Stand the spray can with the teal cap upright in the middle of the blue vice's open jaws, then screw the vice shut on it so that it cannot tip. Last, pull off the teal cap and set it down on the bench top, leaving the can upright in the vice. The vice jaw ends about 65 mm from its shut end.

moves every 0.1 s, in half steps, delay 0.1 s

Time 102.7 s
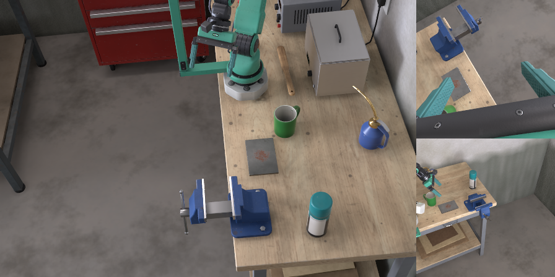C553 R480802545476580444405492530110

hold
R509504491503488505500
R523508477506470513500
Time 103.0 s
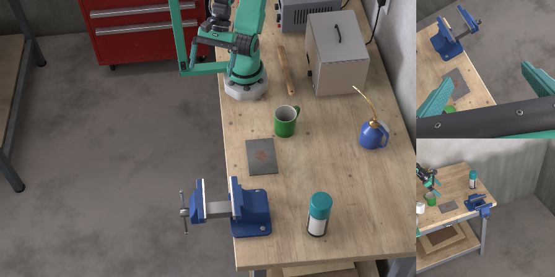C553 R480802545476580444405491529110

R542516456510442525500
R562522435514416537500
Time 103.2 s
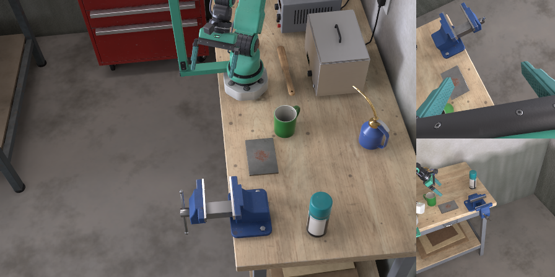C553 R483803542479580444402486516110

R579528421516396547500
R589532411518386553500
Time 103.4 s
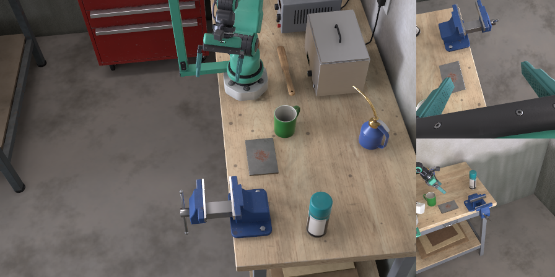C553 R488805536484580442404473489110

R596534406515382556500
R598534402511380558500
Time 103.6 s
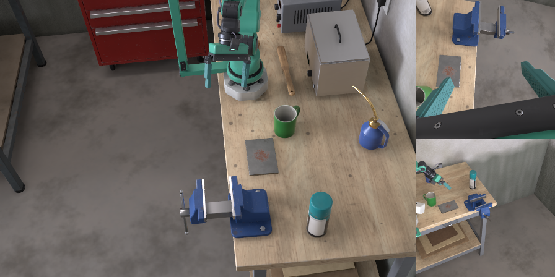C553 R495808529491581442418461458110

R601534400508380560500
R603536399506380561500
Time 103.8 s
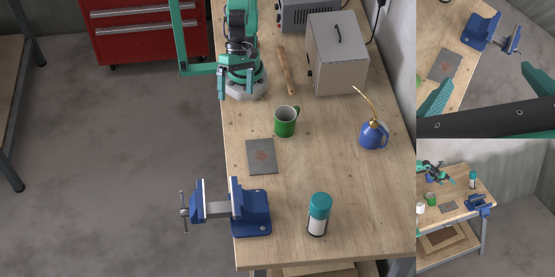C553 R503811521496582443444451433110

R605536400504380561500
R607536398502380562500
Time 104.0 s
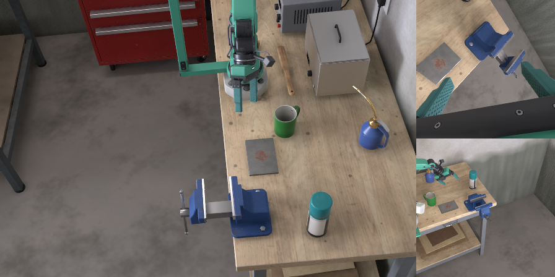C553 R510814513501583444478445419110

R608538396499380562500
R608538393496380561500
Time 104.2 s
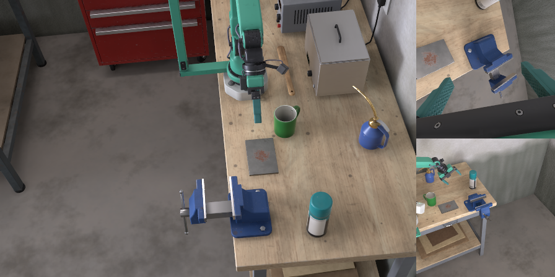C553 R519817505505583445516445418110

R608540393495380562500
R610540392492380562500
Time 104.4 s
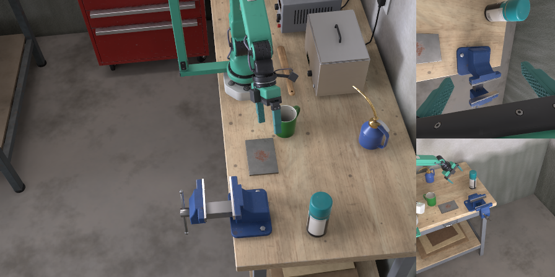C553 R527820496509584447551450430110

R609542390490380563500
R606548390489380561500
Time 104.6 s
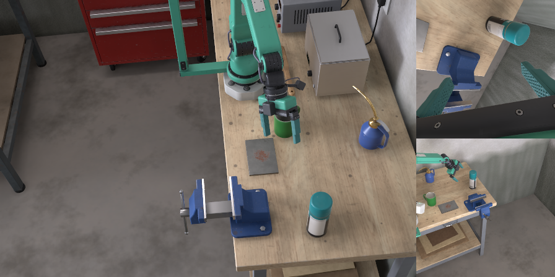C553 R535823488511585448578460452110

R598560392488384560500
R587574398487392558500
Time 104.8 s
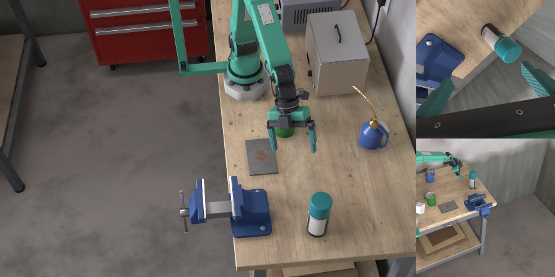C553 R544827479513585450595475482110

R569576413487408548500
R546570434489430537500
